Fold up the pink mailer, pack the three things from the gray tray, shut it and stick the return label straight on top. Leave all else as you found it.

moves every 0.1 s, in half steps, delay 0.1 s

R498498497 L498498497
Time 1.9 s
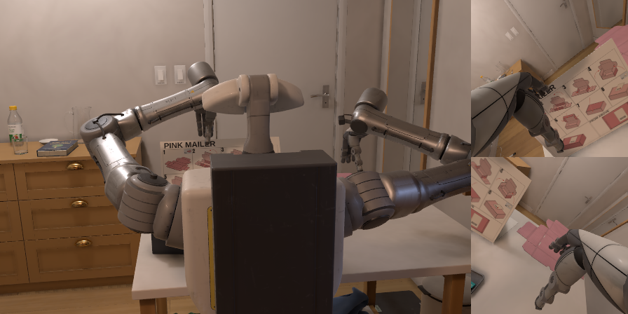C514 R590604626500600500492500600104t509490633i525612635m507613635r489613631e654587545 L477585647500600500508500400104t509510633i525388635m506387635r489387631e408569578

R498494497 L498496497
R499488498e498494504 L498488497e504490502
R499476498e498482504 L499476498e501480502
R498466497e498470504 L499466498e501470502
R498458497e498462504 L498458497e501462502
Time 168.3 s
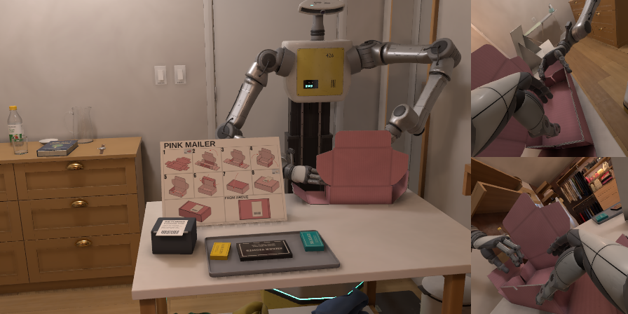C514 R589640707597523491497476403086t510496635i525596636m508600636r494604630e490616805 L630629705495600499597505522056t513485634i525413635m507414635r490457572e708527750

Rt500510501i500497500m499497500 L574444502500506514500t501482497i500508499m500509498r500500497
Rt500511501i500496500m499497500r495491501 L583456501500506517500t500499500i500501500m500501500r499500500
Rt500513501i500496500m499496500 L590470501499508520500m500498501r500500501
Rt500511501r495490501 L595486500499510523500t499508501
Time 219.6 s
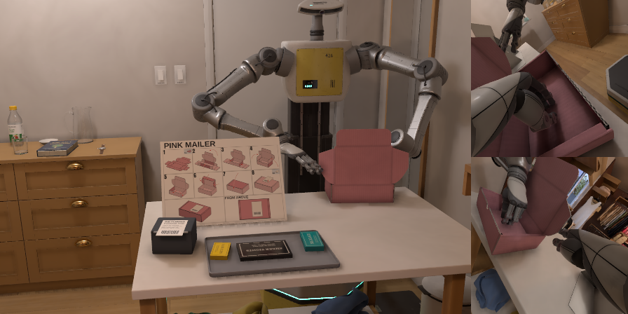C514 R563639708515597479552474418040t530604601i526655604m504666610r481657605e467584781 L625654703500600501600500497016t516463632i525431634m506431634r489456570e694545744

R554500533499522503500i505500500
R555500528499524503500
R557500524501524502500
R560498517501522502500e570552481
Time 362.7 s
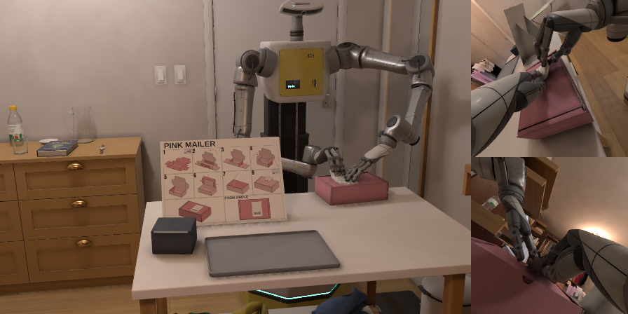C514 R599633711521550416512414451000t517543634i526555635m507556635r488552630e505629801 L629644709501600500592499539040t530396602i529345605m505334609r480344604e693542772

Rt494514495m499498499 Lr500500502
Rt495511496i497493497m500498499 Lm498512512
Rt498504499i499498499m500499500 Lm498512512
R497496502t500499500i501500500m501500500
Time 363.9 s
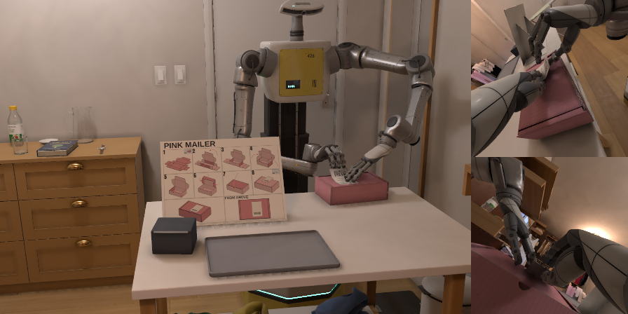C514 R599631710521550416512413451019t515531634i526566635m507566635r488562630e505629801 L629644709501600500592500539040t530396602i529346605m505334609r481343605e693542772

Rt500499499i499501500m499501500r500505501 Lm498514513
Ri499500500
Rt500502499 Li500504505
R495496503
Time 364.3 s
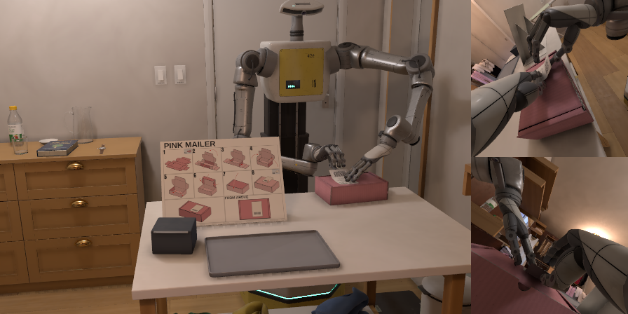C514 R599631710521550416512413452025t515527634i525568635m506568635r488568631e505629801 L629644709501600500592500538040t530396602i529346606m505334609r481343605e693542772

R494496509t501504499 Li500505505
R492498517t501504500 Li500504504m497514514
R493498525t501505500 Li500507507
R492498527t501505500 Li499504504
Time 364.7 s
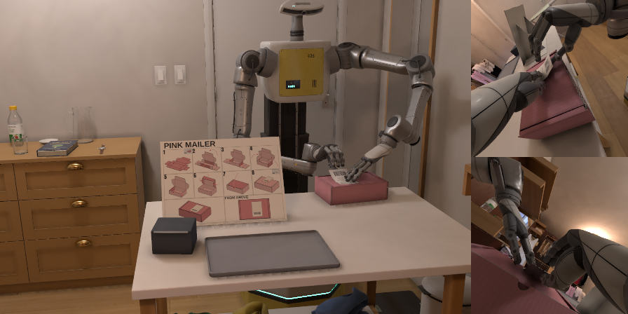C514 R598631712521550416512413452024t515528634i525568635m506568635r488568631e505629802 L629644709500600499592500538039t530396602i530346606m506335611r481343605e693542773

R492496530t501505499 Li499503503
R491496533t501505499 Lm496512511
R492496537 Li499501501
R489494541 Li500500499m493512511
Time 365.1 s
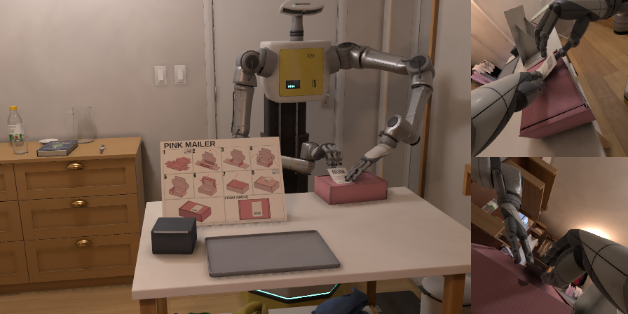C514 R596630718521550416512413452019t516533634i525568635m506568635r488568631e502629807 L629644709500600499593500538038t530396602i529348608m508335610r481343605e693543773

R488488547503500501500t500500501 Li500499499
R487480552504500502500t500499501 Li500498497m493513512
R487474552504500502500 Li500498498m493513513
R490472548503500501500 Lm492513513
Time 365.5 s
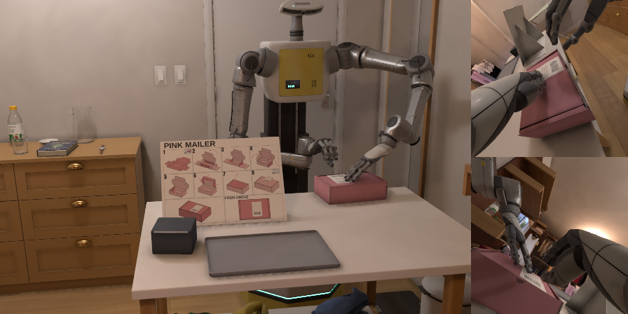C514 R594627729521552417513415450019t516533634i525568635m506568635r488568631e500630816 L629644710501600499593500538039t530396602i529346605m507334609r481343605e693543773

R491480533503500501500
R496492515 Lm492514513
hold
Lm492514513
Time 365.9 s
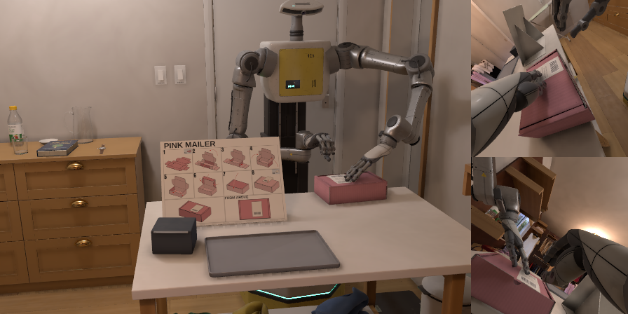C514 R593624733520553418513415448019t516533634i525568635m506568635r488568631e499630820 L629644710501600499593500538040t530396602i529345605m506334610r481343605e693543772

hold
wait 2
R500502500
Lm492514513
Lm491514513
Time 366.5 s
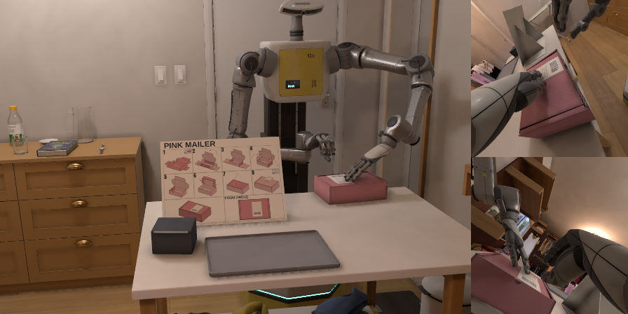C514 R593625733520553418513415449019t516533634i525568635m506568635r488568631e499630820 L629644710501600499593500537040t530396602i529345605m505334610r481343605e693543773

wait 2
L502512496
L503512491
L502512489
L502512489m492514514
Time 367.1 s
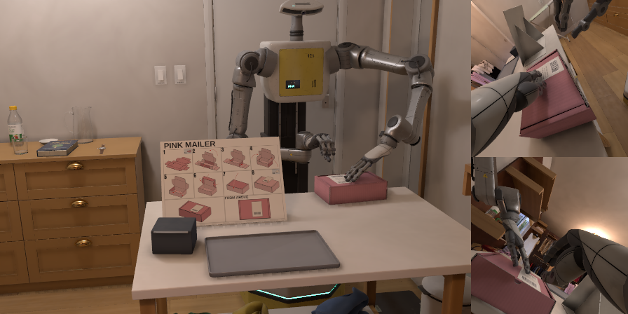C514 R593625733520553418513415449019t516533634i525568635m506568635r488568631e499630820 L629644708501600499593500537040t530396602i529345605m501334610r481343605e692543772

L502512492m496514514
L502512492
L500514493m496512512
L499514496
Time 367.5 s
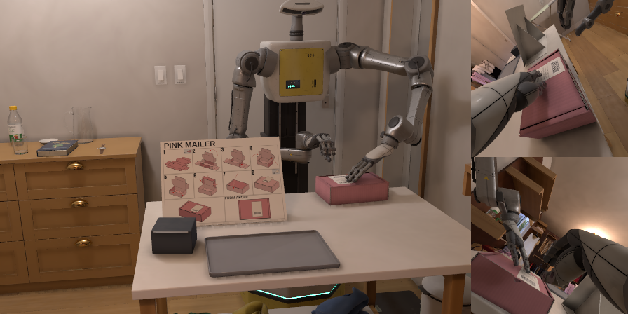C514 R593625733520553418513415449019t516533634i525568635m506568635r488568631e499630820 L629644707500600499593500537040t530396602i529345605m504335611r481343605e692544772

hold
Lm495512511
R494496499t500499500i500502500m500502500r500502500 L498510501
R477484501500492500500t499495500i500505500m500505500r500506500 L499496498508500490500
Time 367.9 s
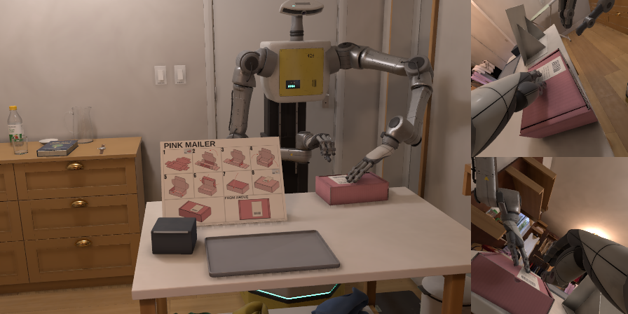C514 R593625733520553418513415449019t516533634i525568635m506568635r488568631e499630820 L629644706500600499593500538040t530396602i529345605m504334610r481343605e692544772

R455470504500482500500t499492499i500509500m500509500r500509500 L497482499508502490500m495513512
R437458507499476498500t498490499i500510500m500510500r500510500 L480484509m496512511
R431452509499474498500t498489500i500511500m500511500r500511500e387462476 L461496522504500492500m498509508
R429450510499472498500t498489500i500511500m500511500r500511500 L468516520m499506506
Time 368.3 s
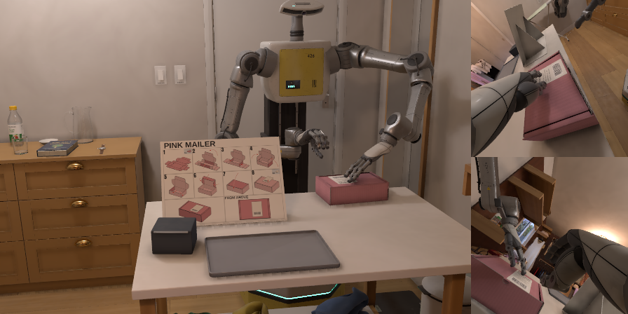C514 R584618734531553421519415451038t514524634i525578635m506578635r488579631e487627819 L627641707503600501593497537036t530396602i529345605m498342618r481343605e690540770

R431450509500472500500t498489500i500511500m500511500r500511500 L485528513m501505505
R438456506500476500500t498489500i500511500m500511500r500511500 L500514510m503505505
R452466504500480500500t498489500i500511500m500511500r500511500 L509494513m505506506
R471480500t498489500i500511500m500511500r500511500 L524490525m507505505
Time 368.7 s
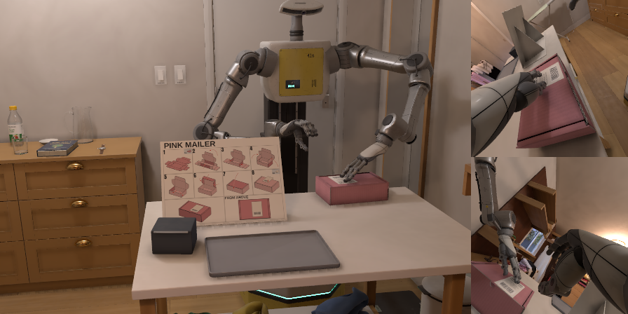C514 R572609736545553428529416455066t512510634i525592635m506592635r488593632e463616814 L625643709502600500593498537037t530396602i529345605m496339615r480343605e690541770

Rt498489500i500511500m500511500r500511500 L538498537m506504504
R501498504t498489499i500509500m500511500r500510500 L533516531m506503503
Rt498489499i500510499m500511500r500509500 L517528518m507502502
R501500502i500506500r500508500 L501512509m507501501
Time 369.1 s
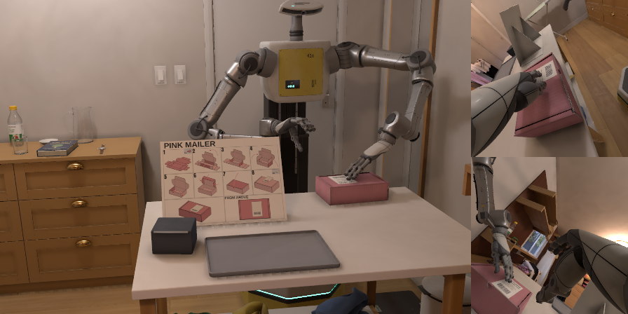C514 R569607736547553430530415456098t509494634i525608635m506609635r488608632e458612814 L630643714503600501593497537039t530396602i529345605m502335611r480343605e694539773

Ri500505499m500504500 L487488509m507504504
Ri500501500 L466484514m506504505
L449494518m503503503
L460514516m499498498
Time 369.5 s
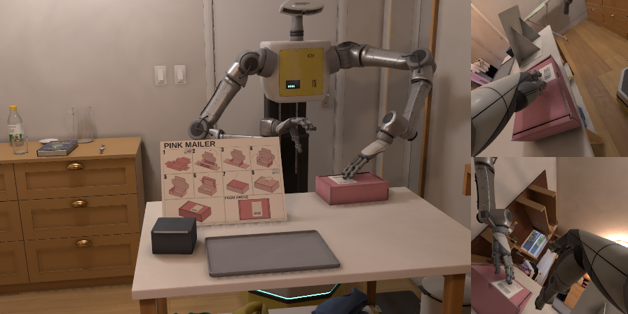C514 R569607736547553430530415456104t509490633i525610636m506612635r488613632e458612814 L625642716504600502593496536038t530396602i529345605m509338614r480343605e692536771

L484526509m498499499
L503508508m497499499
L512484511m497502503
L527482522m497503504
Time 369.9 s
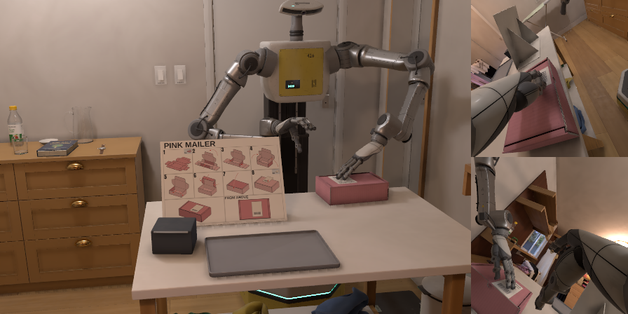C514 R570607736547553430530415456104t509490633i525610635m506612635r488613632e458612814 L624643718504600501593496536040t530396602i529345605m506334610r480343605e692536771

L539494532
L531516527m499500500
L515526514m500500499
L499506506
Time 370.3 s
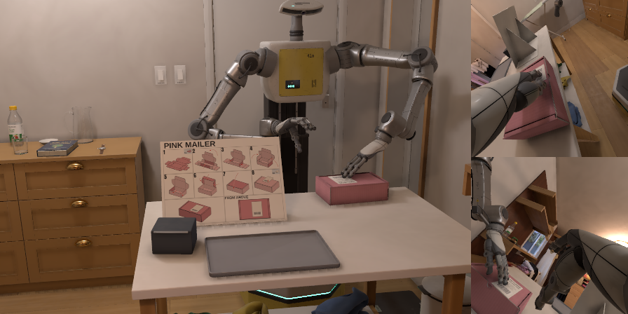C514 R569607736547553430530415456104t509490633i525610635m506612635r488613632e458612814 L629644722504600502593495536041t530396602i529345605m503332608r480343605e696535774

L487482506m502503503r500499498
L464480510r501501500
L448492516m501501502
L461514514m500500501
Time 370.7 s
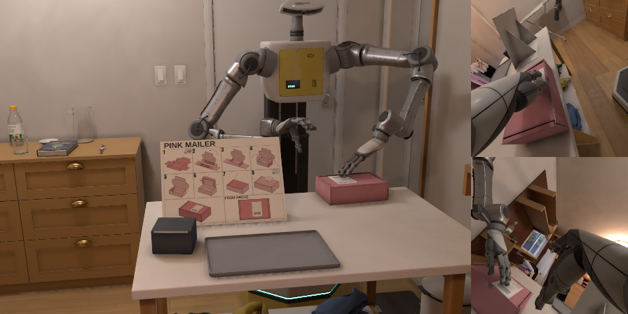C514 R570607736547553430530415456104t509490633i525610635m506612635r488613632e458612814 L624642723504600502593495536040t530396601i529345605m505334610r481344605e695534773

L484526509
L503506505m499500500
L512482511m500501502r500499500
L527480522m500502502r500500501
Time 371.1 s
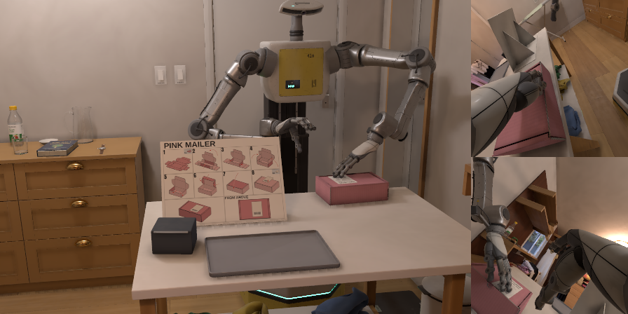C514 R570607736547553430530415456104t509490633i525610635m506612635r488613632e458612814 L622644725504600502593496536041t530396602i528345605m505332608r481344605e693535772

L539492532m500502501
L533514526m500499499
L515526514m500498498
L502500503m500499499
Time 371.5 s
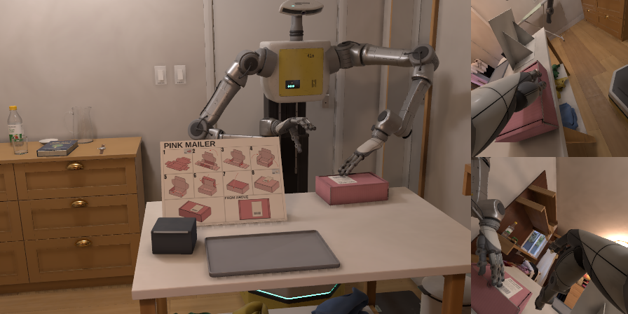C514 R569607736547553430530415456104t509490633i525610635m506612635r488613632e458612814 L628644730505600502593495536040t530396602i528345605m504333609r481344605e698533776

L503462501m501504504
L518440502m501503502
L541434506
L568440511m500499499
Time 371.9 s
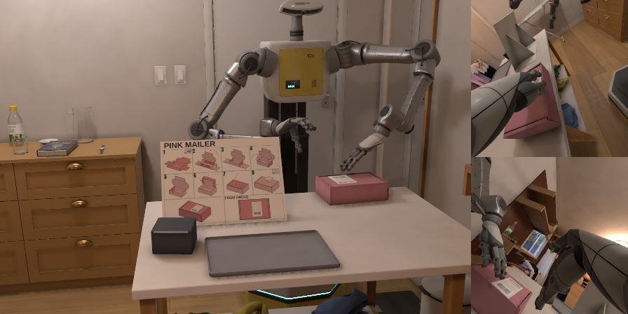C514 R569607735547553430529415456104t509490633i525610635m506612635r488613632e458612814 L632635730505600502593495536039t530396601i529345605m505335610r481344605e701526780

L589448514
L598452513
L600454511
L597454511
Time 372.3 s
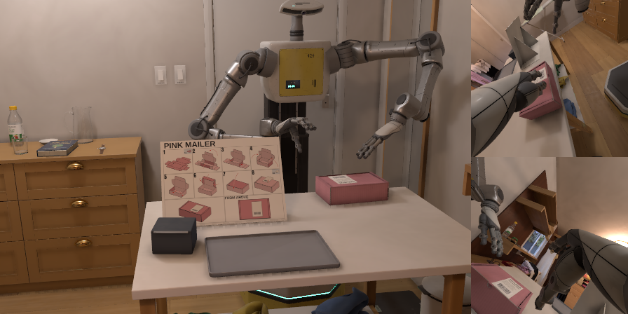C514 R570607736547553430530415456104t509490633i525610635m506612635r488613632e458612814 L648626732505600502593495536040t530396601i529345605m505334610r481344605e708520790

L593454512
L580460511
L562470509
L532484505
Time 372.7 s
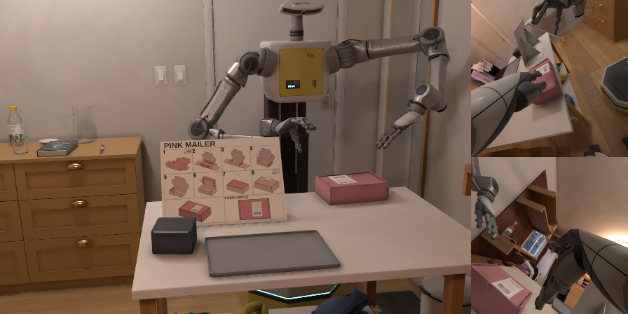C514 R570607736547553430530415456104t509490633i525610635m506612635r488613632e458612814 L666617734504600502593495536040t530396602i529345605m505334610r481344605e716516803

hold
hold
hold
L499498503
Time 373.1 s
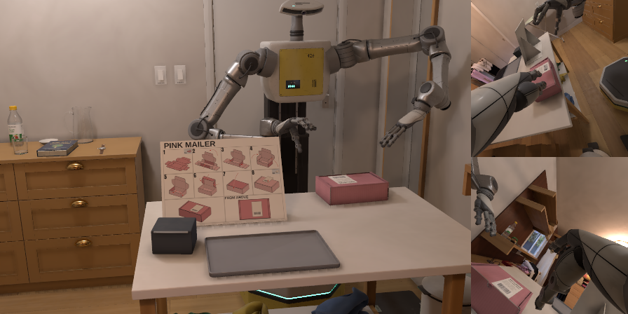C514 R570607736547553430530415456104t509490633i525610635m506612635r488613632e458612813 L669616735505600502593495536040t530396602i529345605m505334610r481344605e716515805

hold
R498498504
R498498504 L499498503
hold
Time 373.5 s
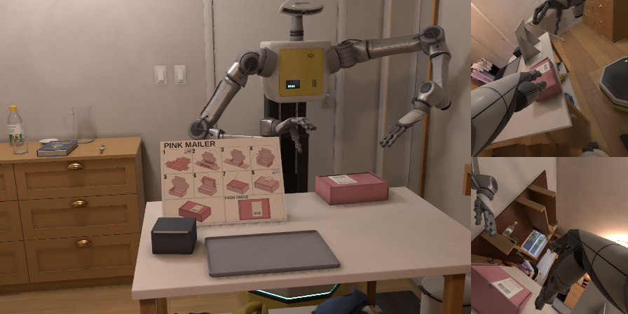C514 R570607736547553430530415456104t509490633i525610635m506612635r488613632e458612814 L669616735505600502593495536040t530396602i529345605m505334610r481344605e716515805

hold
hold
L477512487
L455524470
L433538456
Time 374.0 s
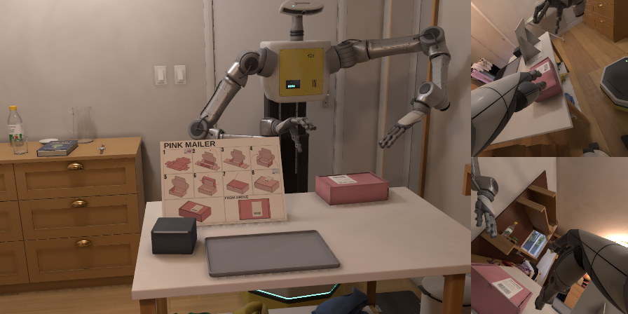C514 R570607736547553430530415456104t509490633i525610635m506612635r488613632e458612814 L667618733505600502593495536040t530396602i529345605m505334610r481344605e716515804

L423542448
L417544446
L417544446
L419546449
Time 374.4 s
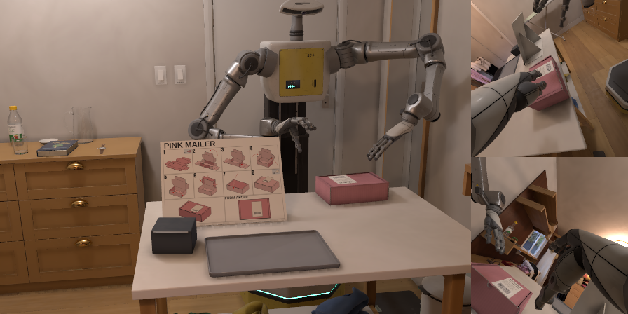C514 R570607736547553430530415456104t509490633i525610635m506612635r488613632e458612814 L650628721505600503593494536040t530396602i529345605m505334610r481344605e705524785

L422550454
L432554464
L444556475
L465552488
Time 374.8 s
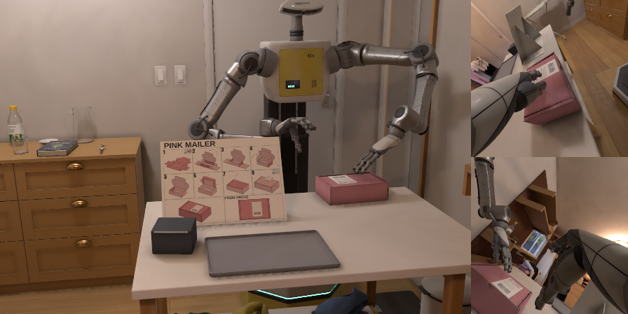C514 R569607736547553430530415456104t509490633i525610635m506612635r488613632e458612814 L637638713505600503593494536040t530396602i529345605m505334610r481344605e697532775

L485542496
L497510499
L503486498
L506486484m499504505
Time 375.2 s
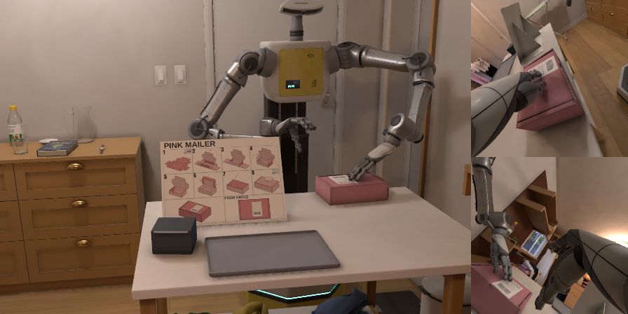C514 R570607736547553430530415456104t509490633i525610635m506612635r488613632e458612814 L634643711504600502593496536041t530396602i529345605m505332607r481343605e694539773

L507496471
L505514479m500501501
L500520493
L490502500
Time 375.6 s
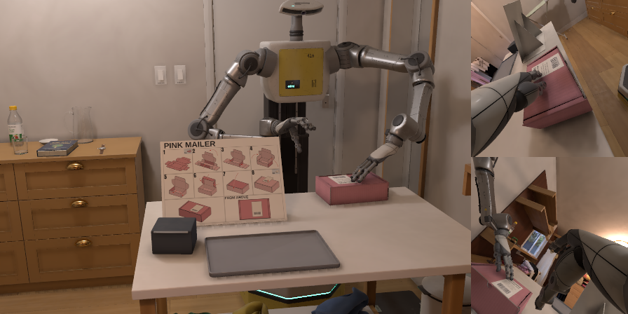C514 R569607736547553430530415456104t509490633i525610635m506612635r488613632e458612814 L635644707504600502593496536041t530396602i529345605m506332607r481344605e692540771

L477484499
L451480492m499504505
L434490489
L449512493m499500500
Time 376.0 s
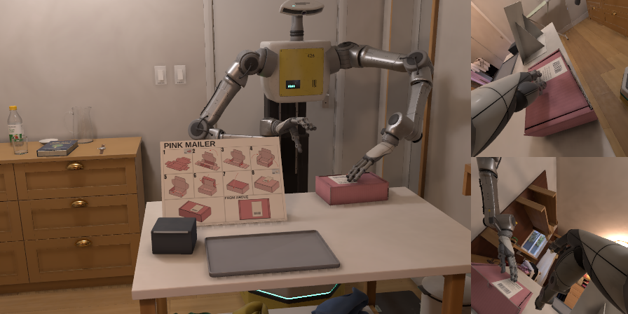C514 R570607736547553430530415456104t509490633i525610635m506612635r488613632e458612814 L628642705504600502593495536039t530396601i529345605m505335611r481344605e689539769

L477522499m500499499
L495500503
L503468505
L519446514m501503504
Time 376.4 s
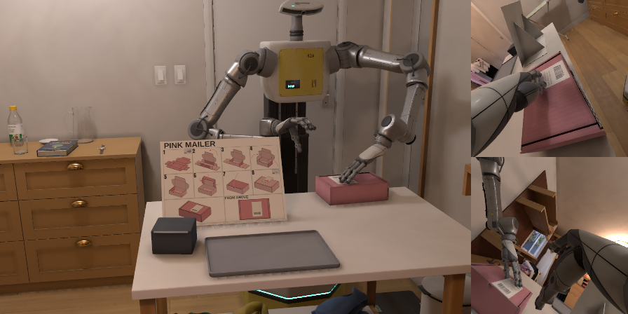C514 R570607736547553430530415456104t509490633i525610635m506612635r488613632e458612814 L623642705504600502593496536040t530396602i529345605m504333609r481344605e685540766

L535438527m501501501
L557446541
L574456551m500500499
L582462556
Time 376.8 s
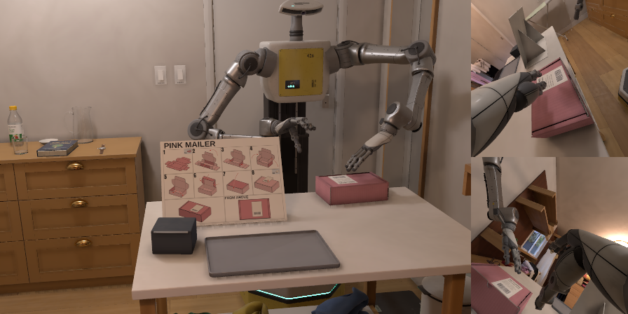C514 R569607736547553430529415456104t509490633i525610635m506612635r488613632e458612814 L632631710505600501593495536039t530396601i529345605m505335611r481344605e692529771

L583462557
L582462556
L582462556
L582462556
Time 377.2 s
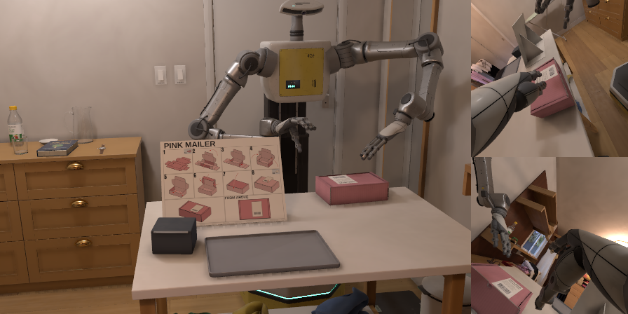C514 R569607736547553430530415456104t509490633i525610635m506612635r488613632e458612814 L650623723505600501593495536039t530396602i529345605m505335610r481344605e707520788

L582462556
L582462556
L578464553
L567470544
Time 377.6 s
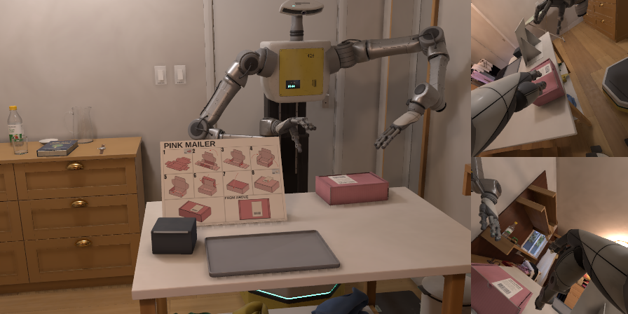C514 R570607736547553430530415456104t509490633i525610635m506612635r488613632e458612814 L665616733505600501593495536039t530396602i529345605m505335610r481344605e714515800

L550476534
L526486521
L508494509
hold
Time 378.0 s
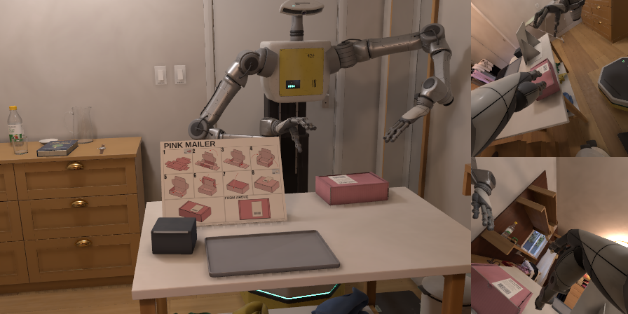C514 R570607736547553430530415456104t509490633i525610635m506612635r488613632e458612814 L674612739504600502593495536039t530396602i529345605m505335610r481344605e718512811

hold
hold
hold
hold
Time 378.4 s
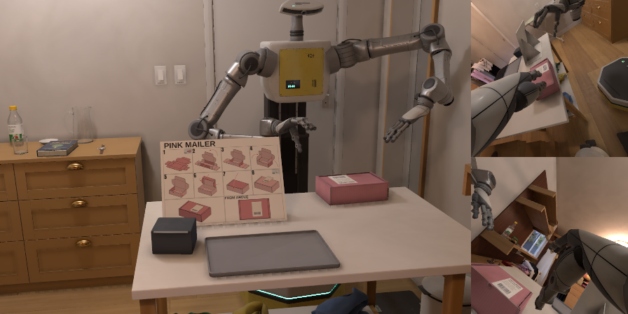C514 R570607736547553430530415456104t509490633i525610635m506612635r488613632e458612814 L674612739505600502593495536039t530396602i529345605m505335610r481344605e718512810

hold
hold
hold
hold
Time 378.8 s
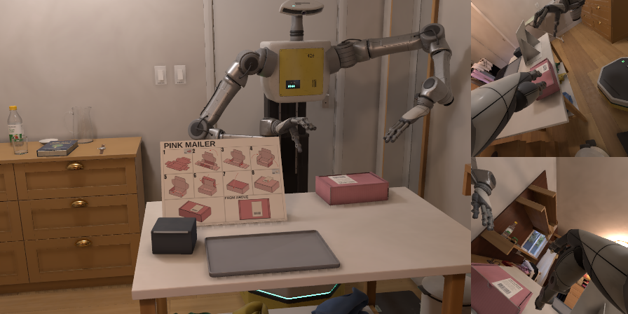C514 R570607736547553430530415456104t509490633i525610635m506612635r488613632e458612814 L674612739505600502593495536039t530396602i529345605m505335610r481344605e718512810

hold
hold
hold
hold
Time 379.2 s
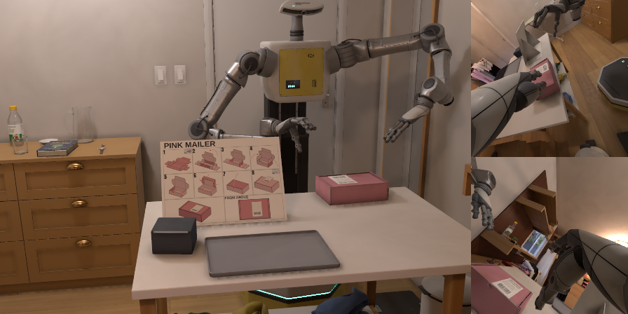C514 R570607736547553430530415456104t509490633i525610635m506612635r488613632e458612814 L674612739505600502593495536039t530396602i529345605m505335610r481344605e718512810

done
